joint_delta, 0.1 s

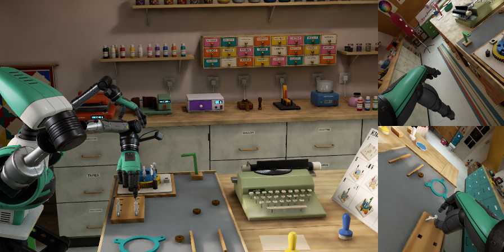R joints 148 30 -121 108 109 -109 153, 454 -171 113, 0 0 -100, 0 -100 0, 10, tips 15 29 124, 15 65 126, 6 43 74, -10 40 66, -21 39 60. L joints 113 99 -63 115 94 -88 17, 418 431 200, 0 -1 -100, -100 0 0, 96, tips 15 12 123, 21 -106 124, 4 -106 125, -13 -107 122, -28 -104 102. Torso joints 167. Base. Camera 527 -1713 701, 7 97 -23, 100 -8 -2

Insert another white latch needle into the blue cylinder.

R494499498502496504504499t500500500i500500500m500500500r500500500l500500499 B500500500
